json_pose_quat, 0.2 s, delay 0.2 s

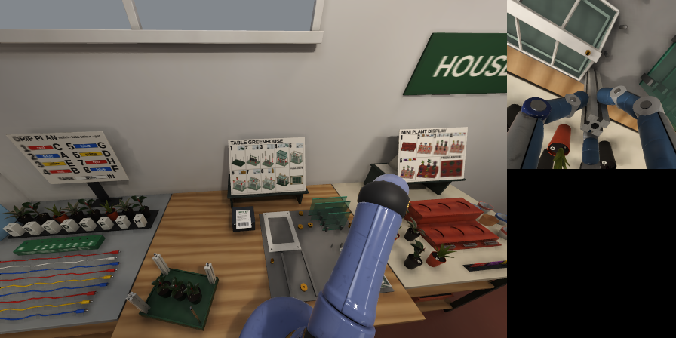R 437 -419 117, 0 0 -100, 100 -1 0, 15, tips 0 -12 145, 15 7 146, -15 8 146. Base. Camera 28 142 805, 81 -8 -58, -9 -100 0
{"arm": {"position": [0.437, -0.419, 0.117], "rotation": [0.001, -0.711, -0.704, 0.002], "gripper": 0.015, "thumb": [0.000, -0.012, 0.145], "index": [0.015, 0.007, 0.146], "middle": [-0.015, 0.008, 0.146]}, "base": [0.000, 0.000, 0.000]}

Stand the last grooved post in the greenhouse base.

{"arm": {"position": [0.437, -0.419, 0.155], "gripper": 0.000, "thumb": [0.000, -0.002, 0.140], "index": [-0.002, -0.001, 0.137], "middle": [0.002, 0.001, 0.137]}}
